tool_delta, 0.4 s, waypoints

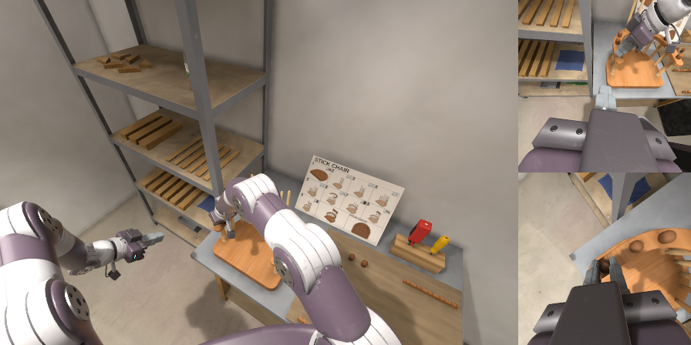R -156 797 560, -23 90 36, 84 0 54, 21. L -340 704 422, 53 57 63, 75 3 -66, 0. Base. Camera 1778, 0 69 73, 100 0 0

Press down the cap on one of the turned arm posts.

R502500496500500500479 L500500500500500500501 B500499500
